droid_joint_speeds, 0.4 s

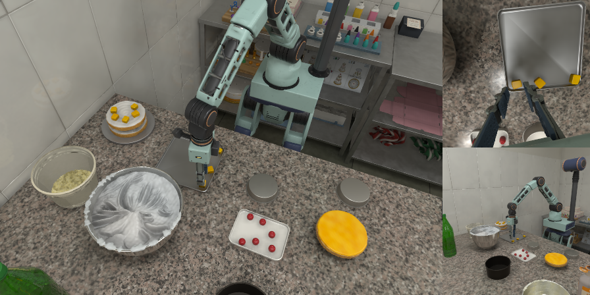R joints 12 38 0 93 0 49 65, 549 -118 937, -1 0 -100, -98 -21 1, 36. Torso joints 382. Base. Camera 1096 137 1784, -61 -22 -76, -37 93 3

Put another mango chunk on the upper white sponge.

[0.02, 0.05, 0.01, 0.03, 0.01, -0.09, -0.05, 0.74, 0.000, 0.000, 0.000, 0.000]
